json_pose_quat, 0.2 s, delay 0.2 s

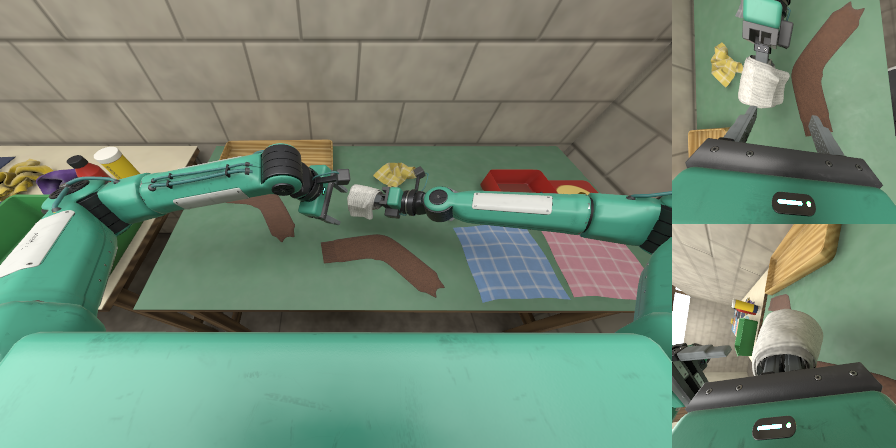R 575 -81 161, 41 84 -36, 34 -50 -79, 4. L 504 -6 215, 29 -50 -82, -87 22 -44, 78. Base. Head 0 54. Camera 128 -1 660, 58 0 -81, 0 -100 0
{"right": {"position": [0.575, -0.081, 0.161], "rotation": [0.496, -0.822, -0.044, -0.275], "gripper": 0.004}, "left": {"position": [0.504, -0.006, 0.215], "rotation": [0.026, 0.547, -0.780, 0.302], "gripper": 0.078}, "base": [0.000, 0.000, 0.000], "head": [0.002, 0.949]}

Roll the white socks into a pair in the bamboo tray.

{"right": {"position": [0.575, -0.082, 0.161], "rotation": [0.405, -0.782, -0.261, -0.396], "gripper": 0.000}, "left": {"position": [0.535, -0.012, 0.216], "rotation": [0.053, 0.544, -0.797, 0.258], "gripper": 0.085}}
